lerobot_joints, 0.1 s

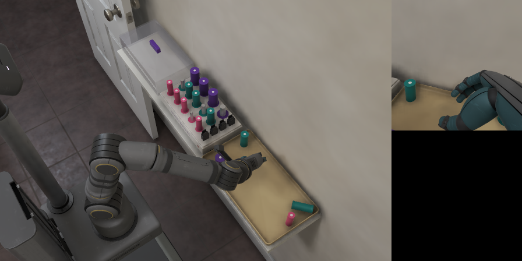R joints 35 7 -1 110 54 46 -43, 483 -136 127, 14 49 -86, 96 -28 0, 36, tips 13 15 105, 18 63 105, 3 63 105. Torso joints 478. Base. Camera 12 -651 1347, 28 48 -83, 83 -56 -4
{"j1.pos": 34.8, "j2.pos": 7.4, "j3.pos": -0.7, "j4.pos": 109.7, "j5.pos": 54.4, "j6.pos": 45.7, "j7.pos": -42.8, "grip.pos": 44, "thumb_x.pos": 13.0, "thumb_y.pos": 15.1, "thumb_z.pos": 104.7, "index_x.pos": 18.2, "index_y.pos": 63.1, "index_z.pos": 105.3, "middle_x.pos": 3.3, "middle_y.pos": 63.4, "middle_z.pos": 105.2, "t1.pos": 478.1, "forward.pos": 0.0, "left.pos": 0.0, "turn_left.pos": 0.0}

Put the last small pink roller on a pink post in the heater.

{"j1.pos": 35.8, "j2.pos": 14.5, "j3.pos": -4.2, "j4.pos": 98.6, "j5.pos": 43.7, "j6.pos": 45.3, "j7.pos": -42.9, "grip.pos": 45, "thumb_x.pos": 13.1, "thumb_y.pos": 15.1, "thumb_z.pos": 104.7, "index_x.pos": 18.2, "index_y.pos": 63.1, "index_z.pos": 105.3, "middle_x.pos": 3.3, "middle_y.pos": 63.1, "middle_z.pos": 105.1, "t1.pos": 478.1, "forward.pos": 0.1, "left.pos": 0.1, "turn_left.pos": 0.0}
